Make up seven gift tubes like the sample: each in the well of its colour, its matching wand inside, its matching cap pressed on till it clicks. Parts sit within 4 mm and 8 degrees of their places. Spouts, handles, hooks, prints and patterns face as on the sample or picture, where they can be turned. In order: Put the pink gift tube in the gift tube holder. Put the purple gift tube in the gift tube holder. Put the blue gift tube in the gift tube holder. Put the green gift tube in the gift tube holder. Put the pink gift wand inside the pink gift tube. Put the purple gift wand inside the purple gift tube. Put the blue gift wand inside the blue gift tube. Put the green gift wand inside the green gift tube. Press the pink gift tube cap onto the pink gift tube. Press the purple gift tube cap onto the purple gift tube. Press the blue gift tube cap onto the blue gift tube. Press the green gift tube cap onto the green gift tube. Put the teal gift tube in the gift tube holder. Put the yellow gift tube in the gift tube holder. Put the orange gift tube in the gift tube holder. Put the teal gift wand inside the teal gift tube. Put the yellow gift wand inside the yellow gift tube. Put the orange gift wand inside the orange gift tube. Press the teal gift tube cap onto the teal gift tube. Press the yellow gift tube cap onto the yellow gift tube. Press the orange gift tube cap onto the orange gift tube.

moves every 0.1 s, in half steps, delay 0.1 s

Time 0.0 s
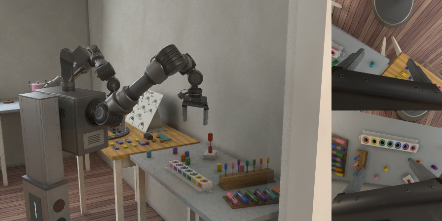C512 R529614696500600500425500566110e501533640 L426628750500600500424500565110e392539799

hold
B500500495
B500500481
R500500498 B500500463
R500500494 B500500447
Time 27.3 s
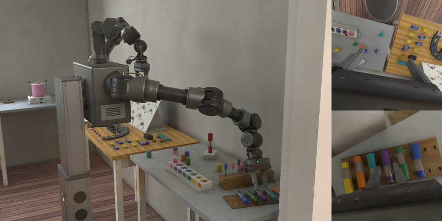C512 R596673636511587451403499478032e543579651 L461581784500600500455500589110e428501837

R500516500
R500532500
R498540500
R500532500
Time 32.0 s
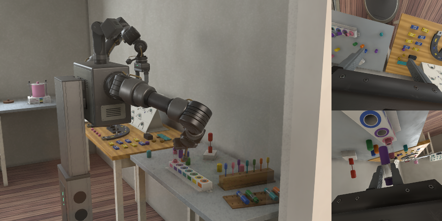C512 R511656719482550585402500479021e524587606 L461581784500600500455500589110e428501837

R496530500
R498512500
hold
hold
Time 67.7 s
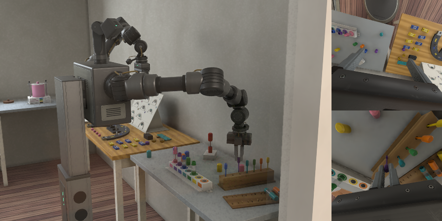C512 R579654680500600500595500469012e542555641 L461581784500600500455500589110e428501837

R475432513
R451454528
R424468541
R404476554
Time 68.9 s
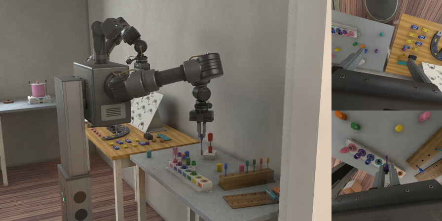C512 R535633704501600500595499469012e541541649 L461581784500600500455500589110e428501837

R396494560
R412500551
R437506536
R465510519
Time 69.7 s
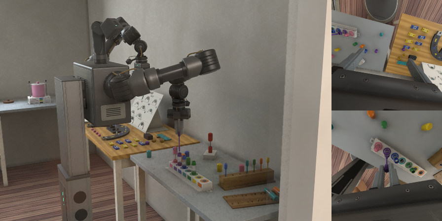C512 R510633718500600500595500469012e541539672 L461581784500600500455500589110e428501837

R500512498
R500528496
R502554496
R502576498502500500500
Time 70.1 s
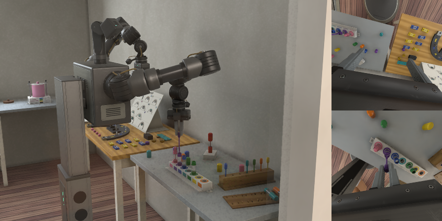C512 R510637718500600500595500469012e542544672 L461581784500600500455500589110e428501837

R500588500e509570516
R500586500
R500568500
R500548498
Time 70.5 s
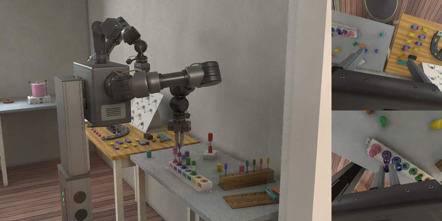C512 R511651718500600500595500469012e543554675 L461581784500600500455500589110e428500837

R498524500
hold
hold
hold
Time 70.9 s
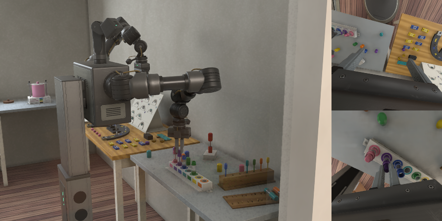C512 R510658718500600501595500469012e543560675 L461581784500600500455500589110e428500837

hold
R500500500500500500513
hold
hold
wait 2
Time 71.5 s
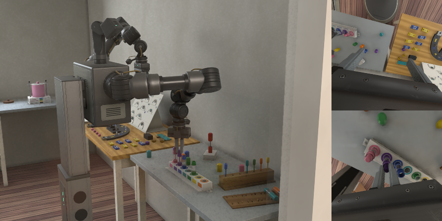C512 R510658718500600500595500469012e543560675 L461581784500600500455500589110e428501837

hold
hold
hold
R500492500
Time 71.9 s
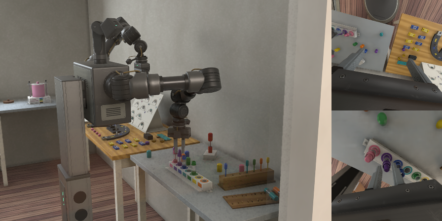C512 R511658718500600501595500469025e543560675 L461581784500600500455500589110e428500837

R500478500
R508460492
R523444477
R544440456
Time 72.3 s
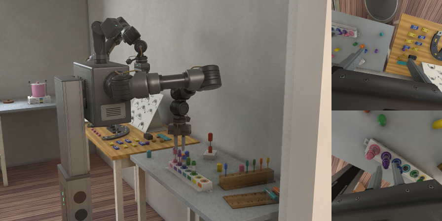C512 R512651716500600501595500469025e543554672 L461581784500600500455500589110e428500837

R562452436
R575466425
R581478419e488480383
R581486419e482486395
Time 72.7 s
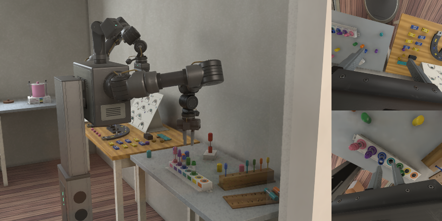C512 R524644705500600501595500469025e543549656 L461581784500600500455500589110e428501837

R581492421
R581498421
R581502421
R581510419
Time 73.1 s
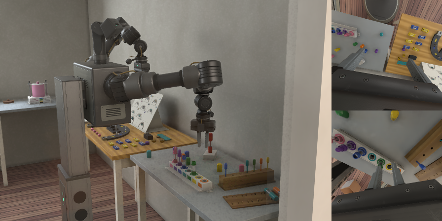C512 R542642687500600501595500469025e539548631 L461581784500600500455500589110e427501837

R581514421
R579522423e484512455
R573532429
R556538442
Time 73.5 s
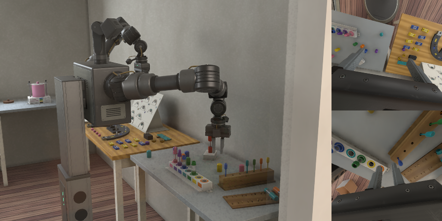C512 R557647672500600501595501469025e535551622 L461581784500600500455500589110e428500837

R533540465
R517528485
R506514498
hold
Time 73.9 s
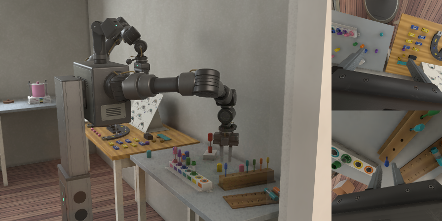C512 R562652667500600501595500469025e535555620 L461581784500600500455500589110e428500837

R498500502
hold
R500502500
R500516500
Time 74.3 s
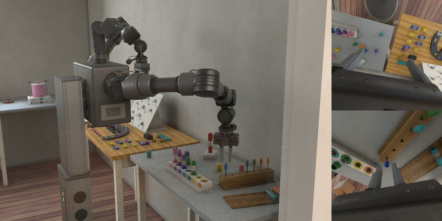C512 R562652668500600501595500469025e535555620 L461581784500600500455500589110e428500837

R500528502498500500500
R498532502
R500526502
hold
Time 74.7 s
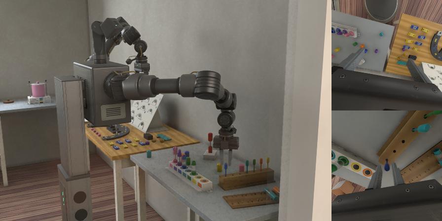C512 R562657668500600500595500469025e536557622 L461581784500600500455500589110e428500837

R500506500
hold
hold
hold
R500500500500500500485
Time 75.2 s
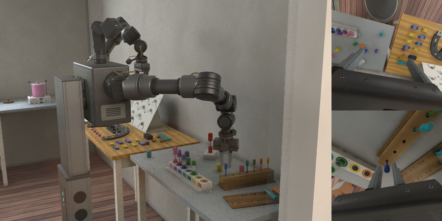C512 R562659668500600500595500469025e536558622 L461581784500600500455500589110e428500837

hold
hold
hold
R500490500
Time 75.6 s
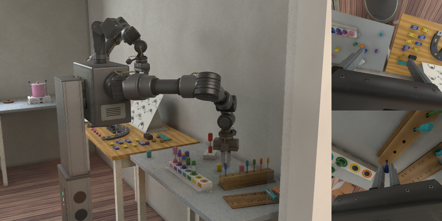C512 R562659668500600500595500469012e536558622 L461581784500600500455500589110e428500837

R500476500
R500452500
R498426500
R494416506
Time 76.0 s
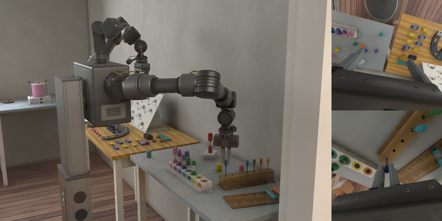C512 R562651668500600500595500469012e535554620 L461581784500600500455500589110e428500837

R483430513e492458496
R467450529
R444464550
R426472565
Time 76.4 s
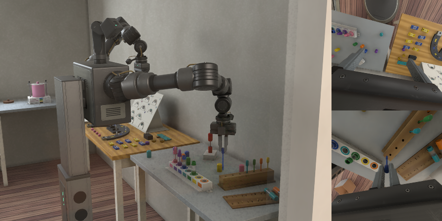C512 R558640671500600500595500469012e534548620 L461581784500600500455500589110e428500837

R417476573
R415478575e516474551
R413480575
R413482575
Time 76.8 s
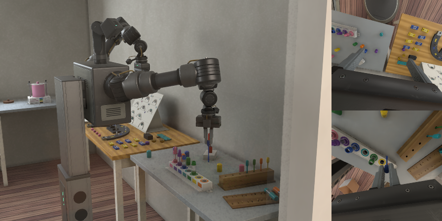C512 R540635687501600500595499469012e537543631 L461581784500600500455500589110e428501837

R413484575
R415488575
R417494573
R430500561e511486586
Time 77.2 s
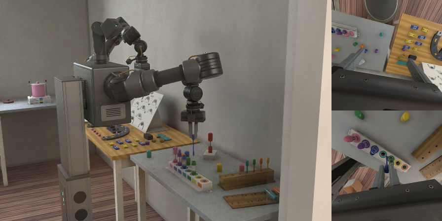C512 R525632700501600499595499469012e540540644 L461581784500600500455500589110e428501837

R448506542
R471508523
R488506510
hold
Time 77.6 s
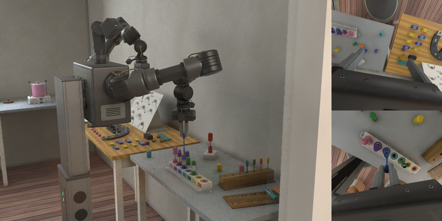C512 R516633707500600499595499469012e541539659 L461581784500600500455500589110e428501837

hold
hold
R500512500502500500500
R502526498
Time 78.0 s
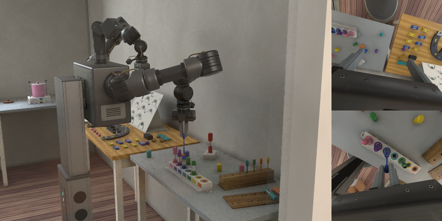C512 R516634707500600500595500469012e541540658 L461581784500600500455500589110e428501837

R502554498
R502576498
R500590498
R500588500e509568514
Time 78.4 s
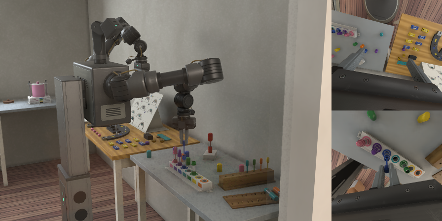C512 R516647707500600500595500469012e544551660 L461581784500600500455500589110e428501837

R500570500
R500546500
R498522500
R498508500
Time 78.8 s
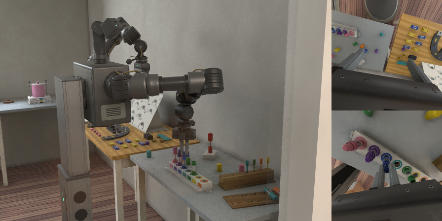C512 R516657707500600500595500469012e544559662 L461581784500600500455500589110e428500837

hold
hold
R500500500500500500513
hold
hold
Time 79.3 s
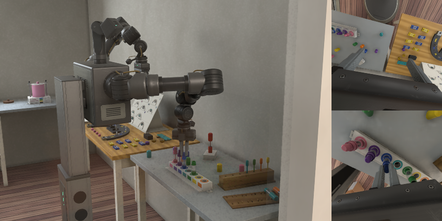C512 R516658707500600500595500469018e544560662 L461581784500600500455500589110e428501837

hold
R500492500
R500476500
R512458496
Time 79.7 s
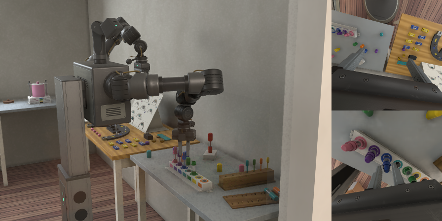C512 R516658707500600500595500469025e544559662 L461581784500600500455500589110e428501837

R532444489
R561444478
R585454469
R601468464
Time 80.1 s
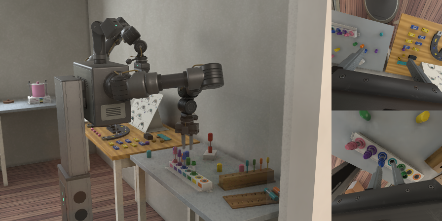C512 R524647704500600500595500469025e543550651 L461581784500600500455500589110e428501837

R609478462
R609486462e490488456
R609490464e491488468
R609494464
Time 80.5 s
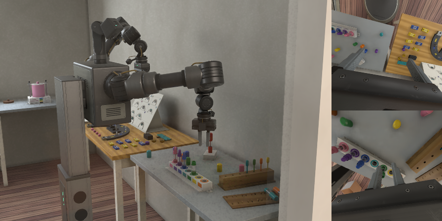C512 R543643698500600501595501469025e542549643 L461581784500600500455500589110e428501837

R609498462
R609502462
R609506462
R609510462
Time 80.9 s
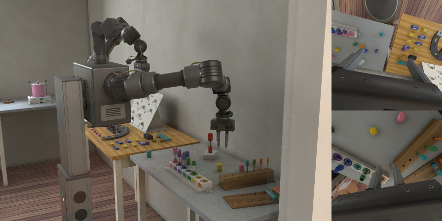C512 R564642691500600501595501469025e541548640 L461581784500600500455500589110e428501837

R607514464
R603522466
R601532468
R581538473
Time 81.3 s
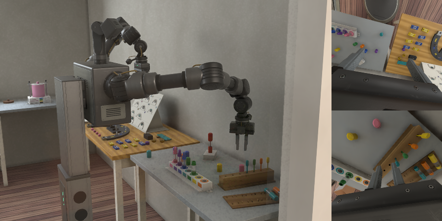C512 R588646683499600501595501469025e543554649 L461581784500600500455500589110e428501837

R551538484
R524530493
hold
R500504500
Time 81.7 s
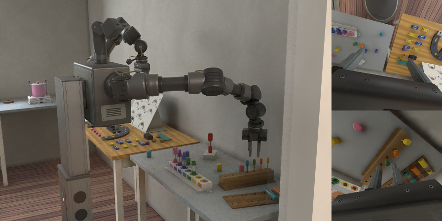C512 R597652680500600501595501469025e544559656 L461581784500600500455500589110e428501837

hold
hold
R500516500
R500530500
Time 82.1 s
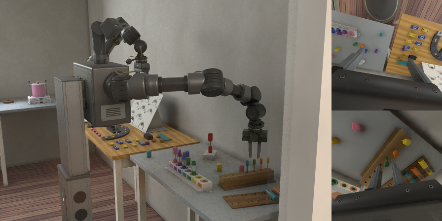C512 R597652680500600500595500469025e544560656 L461581784500600500455500589110e428501837

R498534500
R498528500
hold
R500506500
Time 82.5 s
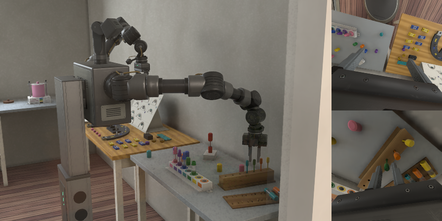C512 R597658680500600500595500469025e544563656 L461581784500600500455500589110e428501837

hold
hold
hold
R500500500500502500485
hold
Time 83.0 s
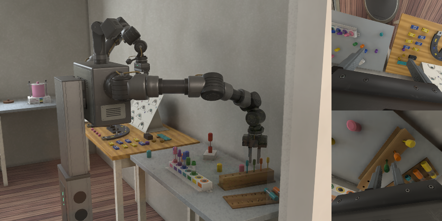C512 R597659680500600500595500468021e544564657 L461581784500600500455500589110e428501837

hold
hold
R500492500
R500478500
R500452500
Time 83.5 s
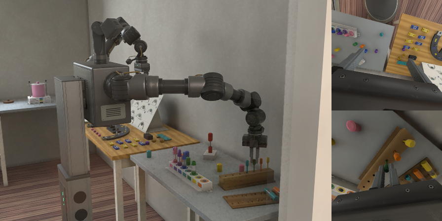C512 R597659680500600500595500468012e544564657 L461581784500600500455500589110e428501837

R498426500
R492416502
R482430503
R458450504
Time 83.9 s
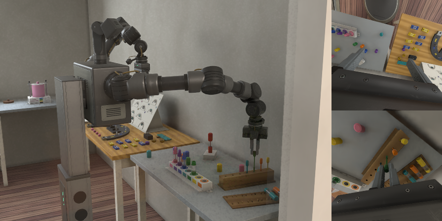C512 R597647680500600501595500468012e544555654 L461581784500600500455500589110e428501837

R428466505
R404472508
R392476510
R388480510
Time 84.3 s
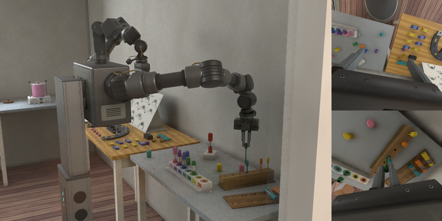C512 R582638681501600500595500468012e540547639 L461581784500600500455500589110e428501837

R385482512
R385484512e483478463
R385486512
R386488510
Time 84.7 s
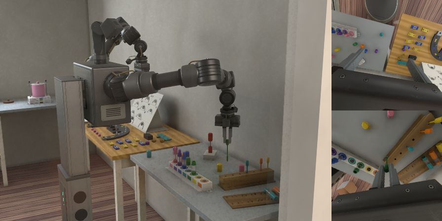C512 R560634683501600500595499468012e537544630 L461581784500600500455500589110e428501837

R385490512
R387492512
R392496510
R408502511e503490518
